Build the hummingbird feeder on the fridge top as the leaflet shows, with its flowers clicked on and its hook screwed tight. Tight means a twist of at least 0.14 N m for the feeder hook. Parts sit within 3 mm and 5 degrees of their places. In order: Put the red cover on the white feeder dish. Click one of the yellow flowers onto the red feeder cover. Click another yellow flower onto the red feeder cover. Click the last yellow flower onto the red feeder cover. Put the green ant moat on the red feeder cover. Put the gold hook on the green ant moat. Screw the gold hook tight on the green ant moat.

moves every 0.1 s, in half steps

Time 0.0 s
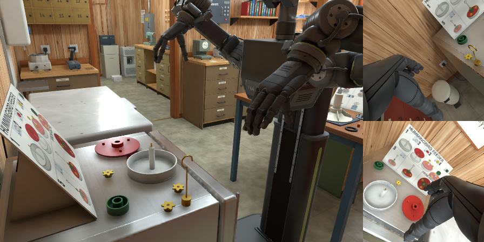C520 R491527467500600500410500457081t513490603i518589604m503589605r489590602l476588586e503486553 L541544367500600500590500543081t513510603i518411604m503410605r489410602l476412586e636515376

R501498503 L501498503
B505502502
B516508506
B529515511
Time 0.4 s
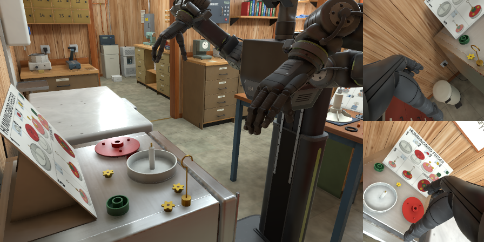C520 R490527463500600500410500456081t513490603i518589604m503589605r489590602l476588586e501486550 L540543364500600499590500544081t513510603i518411604m503410605r489410602l476412586e635515374

B538519514
B540520515
B534517513
B522511508
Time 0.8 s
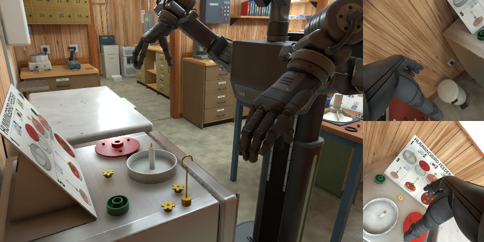C520 R479528442501600501412501452081t513490603i518589604m503589605r489590602l476588586e488486531 L533545344501600501588499548081t513510603i518411604m503410605r489410602l476412586e629515361

hold
hold
hold
R497502501
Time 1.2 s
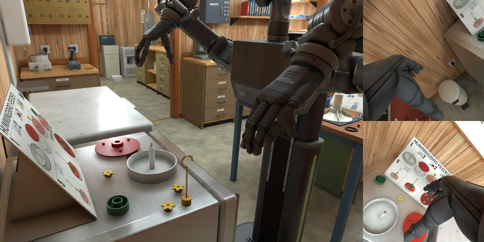C520 R481526444500600500412500452081t513490603i518589604m503589605r489590602l476588586e487486530 L535543347500600499588500548081t513510603i518411604m503410605r489410602l476412586e629515359

hold
hold
L503498504
hold
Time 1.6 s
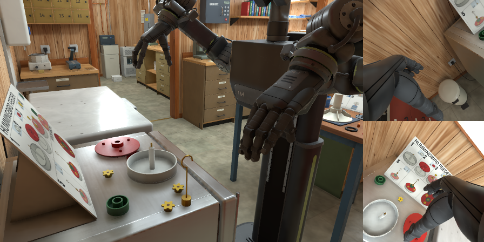C520 R479527442500600500412500452081t513490603i518589604m503589605r489590602l476588586e486486529 L534544345500600500588500548081t513510603i518411604m503410605r489410602l476412586e629515359

hold
hold
hold
hold
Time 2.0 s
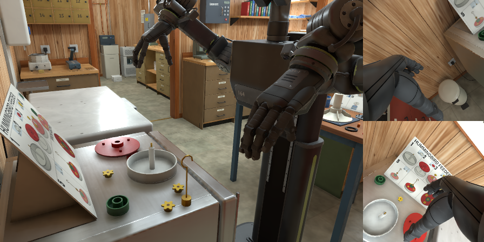C520 R480527443500600500412500452081t513490603i518589604m503589605r489590602l476588586e486486529 L534544345500600500588500548081t513510603i518411604m503410605r489410602l476412586e629515359

hold
hold
L503500502
L506508497503502502500
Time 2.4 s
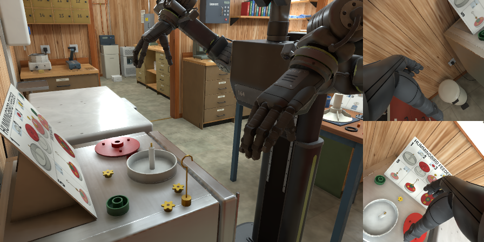C520 R480527443500600500412500452081t513490603i518589604m503589605r489590602l476588586e486486529 L535544345500600500588500548081t513510603i518411604m503410605r489410602l476412586e629515359

L509524489508504502500e509534496
L509542484511508504500e508556493
L502560488515514506500e500578488
L485578498518522508500e488604484
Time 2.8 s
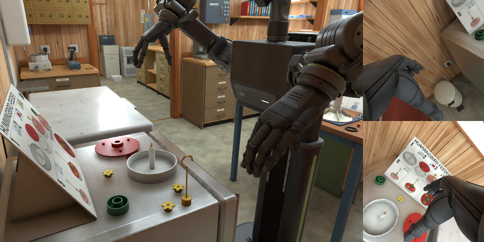C520 R480527443500600500412500452081t513490603i518589604m503589605r489590602l476588586e486486529 L535551343498600507590499544081t513510603i518411604m503410605r489410602l476412586e630523358

L460590519520534509500e461618480
L428596547518548508500e432622478
L393590580513562510500e398620478
L365574610506574510500e366600478
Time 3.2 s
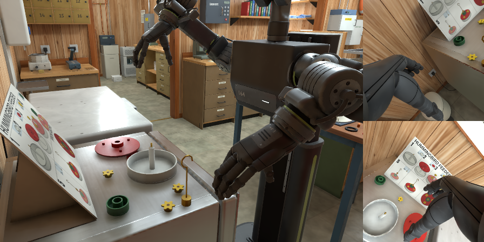C520 R480527443500600500412500452081t513490603i518589604m503589605r489590602l476588586e486486529 L524566350497598518598500519081t513510603i518411604m503410605r489410602l476412586e622542355

L351554637497582510500e347574483
L353534649488584509500e334542490
L367516652480582507500e339514497
L387504641474574506500e351492504
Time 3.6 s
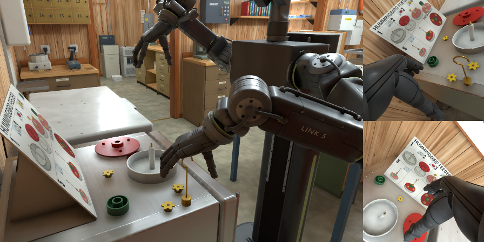C520 R479527443500600500412500452081t513490603i518589604m503589605r489590602l476588586e487486530 L502572372500599513597503475081t513510603i518411604m503410605r489410602l476412586e597552353

L412496621474564506500e374476508
L438494591477548503500e406476509
L464494560485532503500e438484509
L482496531e468490505
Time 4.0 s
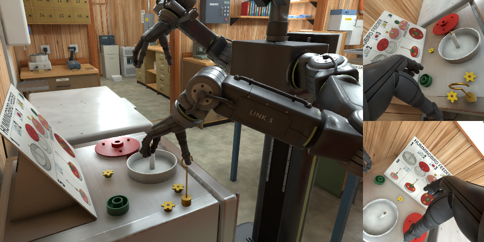C520 R479527443500600500412500452081t513490603i518589604m503589605r489590602l476588586e487486530 L492572386501600501587500450081t513510603i518411604m503410605r489410602l476412586e581548355

hold
L500498504499502502500
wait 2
L501498503
hold
L503498504
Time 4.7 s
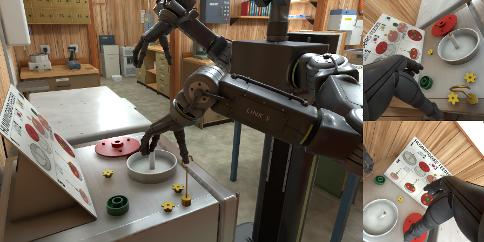C520 R479527443500600500412500452081t513490603i518589604m503589605r489590602l476588586e487486530 L491572387500600500586500449081t513510603i518411604m503410605r489410602l476412586e579548355

L503496504
hold
hold
hold
R500502504500498500500m500499500 L501504503m500501500r500501500
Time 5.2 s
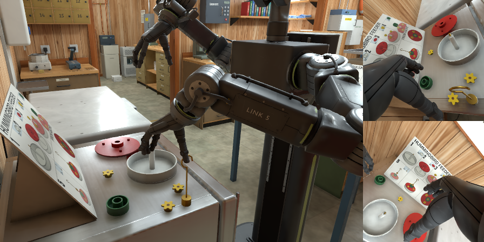C520 R479527443500600500412500452081t513490603i518589604m503589605r489590602l476588586e487486530 L491571387500600500586500449081t513510603i518411604m503410605r489410602l476412586e579547355

R490518510500492500500t500501500i500499500r500499500l500499500e500502516 L501528503t500494501i500506501m500506500r500506500l500504502
R477540521500482500500t500502501i500498501m500498500r500498500l500498501e503504536 L501560503t500489501i500511501m500512500r500512500l500509504
R461564533500470500500t500512503i500493502m500495500r500498500e501512556 L501594503t500488501i500513501m500512500r500512500
R450584541500460500500t500503501i500497501m500497500r500498500e490536568 L501616503t500488500i500511500m500512500r500512500l500505503
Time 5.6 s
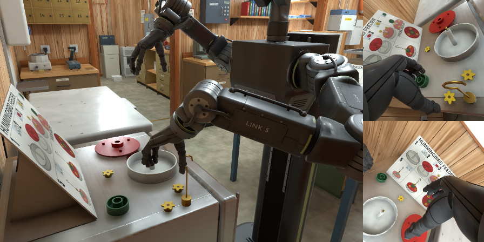C520 R475534446500600501418500443077t513496605i518584606m503586605r489588602l476586587e487487534 L491581387500600500586500449063t513499605i518424606m503423605r490423602l476420590e580550355

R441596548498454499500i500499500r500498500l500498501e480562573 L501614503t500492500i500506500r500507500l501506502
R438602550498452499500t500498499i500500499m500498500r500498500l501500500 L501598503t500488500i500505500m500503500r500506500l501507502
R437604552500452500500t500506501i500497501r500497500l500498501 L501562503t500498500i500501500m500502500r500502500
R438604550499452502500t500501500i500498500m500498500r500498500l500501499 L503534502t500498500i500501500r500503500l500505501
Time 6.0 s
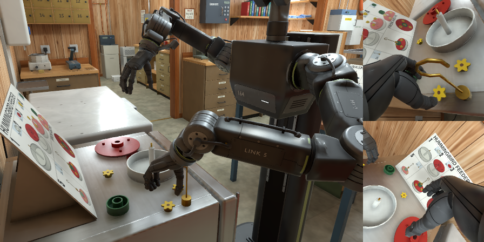C520 R465550453501600500436501423073t513498605i518583606m503584605r490585602l477585587e484498545 L491595387500600500586500449048t513490605i518429606m503428605r490429602l477427592e582557357

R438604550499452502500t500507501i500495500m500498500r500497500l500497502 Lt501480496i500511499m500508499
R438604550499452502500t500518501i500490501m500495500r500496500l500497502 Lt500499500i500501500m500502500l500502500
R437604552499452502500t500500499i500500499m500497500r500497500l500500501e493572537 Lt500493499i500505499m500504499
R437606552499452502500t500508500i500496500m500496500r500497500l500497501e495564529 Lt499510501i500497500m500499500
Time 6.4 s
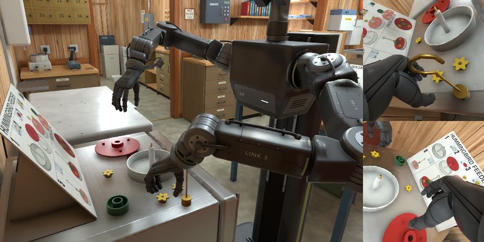C520 R456566461500600500458500409060t513506606i518577606m503580605r490581602l477583589e482511554 L491597387500600500586500449036t513482604i518434605m503433605r490431602l477430592e582557357

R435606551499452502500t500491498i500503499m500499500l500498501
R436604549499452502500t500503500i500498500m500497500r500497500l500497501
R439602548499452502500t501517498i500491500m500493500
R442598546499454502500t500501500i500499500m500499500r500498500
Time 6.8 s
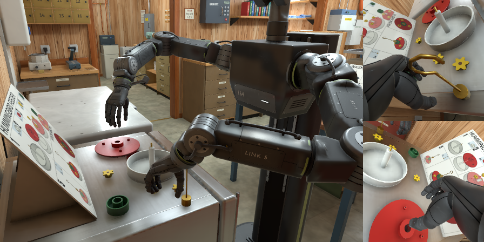C520 R445583469501600500483500401047t513514605i518572606m503575605r490578602l477579590e480521556 L491597387500600500586500449044t512489604i518432605m503432605r490431602l477430592e582557357

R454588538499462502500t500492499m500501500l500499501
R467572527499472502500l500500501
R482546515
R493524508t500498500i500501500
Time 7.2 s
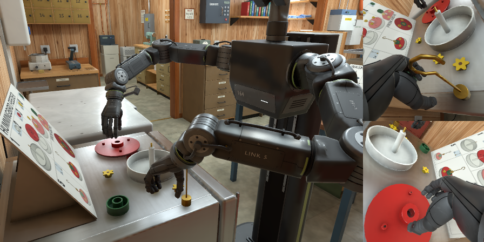C520 R440594473501600500497500400061t513503604i518576606m503577605r490577602l477577591e479529555 L491597387500600500586500449044t512489604i518432605m503432605r490431602l477430592e582557357

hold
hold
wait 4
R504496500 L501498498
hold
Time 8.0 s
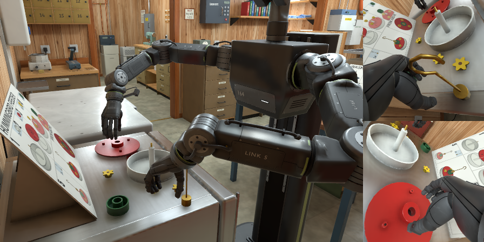C520 R440595473500600500498500400062t513502605i518576606m503577605r490577602l477576591e479530554 L491597387500600500586500449044t512489604i518432605m503432605r490431602l477430592e582557357

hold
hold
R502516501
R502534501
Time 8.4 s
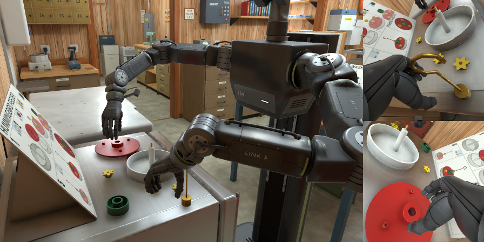C520 R440595473500600500498500400062t513502605i518576606m503577605r490577602l477576591e479530555 L491596387500600500586500449044t512489604i518432605m503432605r490431602l477430592e582557357

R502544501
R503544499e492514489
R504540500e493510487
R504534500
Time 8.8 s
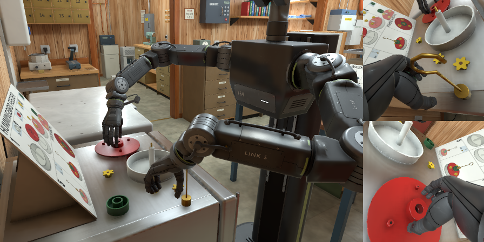C520 R440603473500600500498500400062t513502605i518576606m503577605r490577602l477576591e478532553 L491596387500600500586500449044t512489604i518432605m503432605r490431602l477430592e582557357

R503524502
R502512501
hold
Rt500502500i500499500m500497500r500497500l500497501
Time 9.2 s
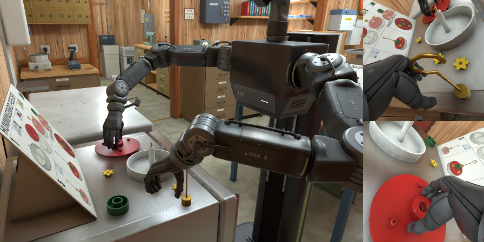C520 R440605473500600500498500400062t513502605i518576606m503577605r490577602l477576591e478533552 L491597387500600500586500449044t512489604i518432605m503432605r490431602l477430592e582557357

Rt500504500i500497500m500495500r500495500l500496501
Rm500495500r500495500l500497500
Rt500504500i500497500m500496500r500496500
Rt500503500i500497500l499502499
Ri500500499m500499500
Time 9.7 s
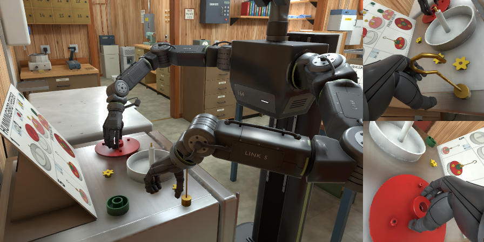C520 R440605473500600500498500400051t513507605i518572606m503571605r490571602l478570593e478533552 L491597387500600500586500449044t512489604i518432605m503432605r490431602l477430592e582557357

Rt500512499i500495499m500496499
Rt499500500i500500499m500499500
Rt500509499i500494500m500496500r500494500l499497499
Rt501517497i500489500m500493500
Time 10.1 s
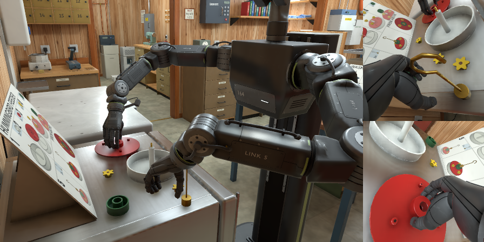C520 R440605473500600500498500400041t513514604i518568605m503568605r490568602l477568593e478533552 L491596387500600500586500449044t512489604i518432605m503432605r490431602l477430592e582557357

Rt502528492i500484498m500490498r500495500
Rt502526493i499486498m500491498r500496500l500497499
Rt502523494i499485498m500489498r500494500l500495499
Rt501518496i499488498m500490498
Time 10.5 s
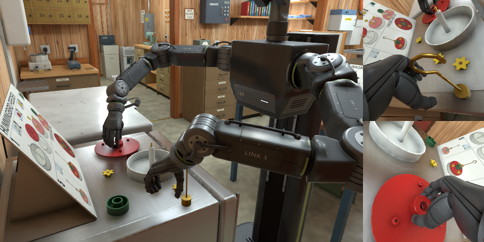C520 R440605473500600500498500400037t513517604i518566605m503567605r490563602l477563592e478533552 L491596387500600500586500449044t512489604i518432605m503432605r490431602l477430592e582557357

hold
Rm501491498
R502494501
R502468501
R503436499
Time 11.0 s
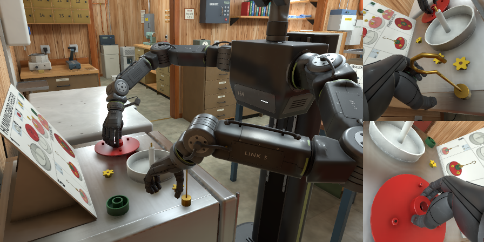C520 R440603473500600500498500400037t513516604i517565605m503566605r490560602l477561591e478533553 L491597387500600500586500449044t512489604i518432605m503432605r490431602l477430592e582557357

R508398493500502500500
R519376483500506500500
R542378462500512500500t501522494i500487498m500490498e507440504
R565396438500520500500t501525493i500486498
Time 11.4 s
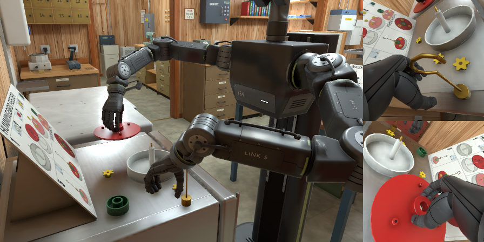C520 R442588471500600500496500400037t513516604i518565605m503566605r490560602l477561591e479526555 L491596387500600500586500449044t512489604i518432605m503432605r490431602l477430592e582557357

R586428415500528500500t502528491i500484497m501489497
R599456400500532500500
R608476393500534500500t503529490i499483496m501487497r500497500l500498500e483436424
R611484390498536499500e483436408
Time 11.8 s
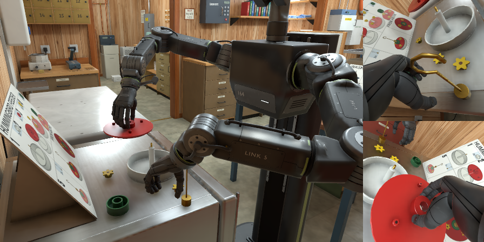C520 R458578454499600501477501403036t512517604i518565605m504566606r490559602l477560591e478516549 L491596387500600500586500449044t512489604i518432605m503432605r490431602l477430592e582557357

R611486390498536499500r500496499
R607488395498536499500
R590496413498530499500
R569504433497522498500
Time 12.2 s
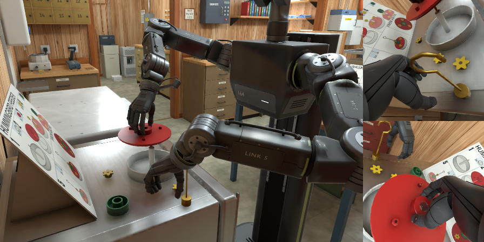C520 R473577438500600501460501408036t513517604i518565605m504566606r489558602l477559591e475509532 L491597386500600500586500449044t512489604i518432605m503432605r490431602l477430592e582557357

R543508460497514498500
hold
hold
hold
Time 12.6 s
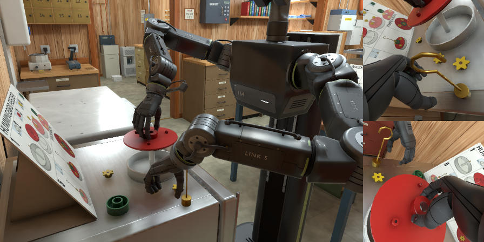C520 R477578434500600500456500410036t513517604i518565605m504566606r489558602l477559591e474509526 L491597387500600500586500449044t512489604i518432605m503432605r490431602l477430592e582557357

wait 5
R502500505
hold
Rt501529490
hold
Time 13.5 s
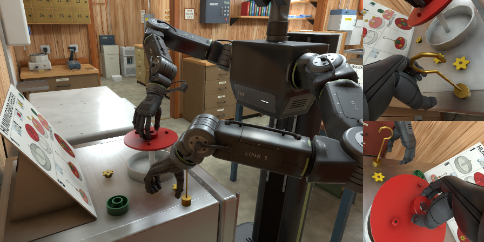C520 R477579434500600500456500410036t513517604i518565605m504566606r489558602l477559591e474509526 L491597386500600500586500449044t512489604i518432605m503432605r490431602l477430592e582557357

hold
R503516502499502502500 L502470501
R504532505499506502500e494516490 L503436502
R504542505e493524487 L503398502
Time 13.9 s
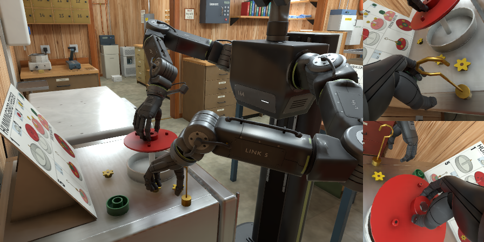C520 R477580434500600500456500410036t513517604i518565605m504566606r489558602l477559591e474510525 L491595386500600500586500449044t512489604i518432605m503432605r490431602l477430592e582556356

R503544504499504502500e492526489 L503374504500498500500
R503550502e491532488 L497368514500490500500
R502556501e491538488 L491380525500480500500e468440496
R501558503e491540488 L482426540500468500500e466454499
